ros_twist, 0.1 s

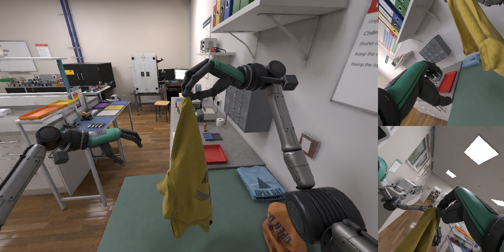R 449 -44 1460, -12 78 -62, -9 61 79, 0, tips 17 45 121, 18 60 127, 4 58 126, -13 51 121, -28 53 110. L 562 164 1232, 25 -47 -85, -40 75 -53, 69, tips 15 -5 125, 21 -89 125, 4 -89 125, -13 -90 122, -27 -88 110. Base. Head -5 25. Camera 93 -8 1548, 90 -8 -42, -9 -100 0

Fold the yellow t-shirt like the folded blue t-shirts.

right_twist: {linear: {x: -0.034, y: 0.008, z: -0.004}, angular: {x: 0.00, y: 0.00, z: 0.00}}
right_gripper: {position: 0.000}
right_thumb: {thumb_x: 0.000, thumb_y: 0.000, thumb_z: 0.000}
right_index: {index_x: 0.000, index_y: 0.000, index_z: 0.000}
right_middle: {middle_x: 0.000, middle_y: 0.000, middle_z: 0.000}
right_ring: {ring_x: 0.000, ring_y: 0.000, ring_z: 0.000}
right_little: {little_x: 0.000, little_y: 0.000, little_z: 0.000}
left_twist: {linear: {x: 0.039, y: -0.098, z: -0.008}, angular: {x: -0.01, y: 0.01, z: -0.22}}
left_gripper: {position: 0.069}
left_thumb: {thumb_x: 0.000, thumb_y: 0.000, thumb_z: 0.000}
left_index: {index_x: 0.000, index_y: 0.000, index_z: 0.000}
left_middle: {middle_x: 0.000, middle_y: 0.000, middle_z: 0.000}
left_ring: {ring_x: 0.000, ring_y: 0.000, ring_z: 0.000}
left_little: {little_x: 0.000, little_y: 0.000, little_z: 0.000}
cmd_vel: {linear: {x: 0.000, y: 0.000}, angular: {z: 0.00}}
head: {pan: 0.00, tilt: 0.00}
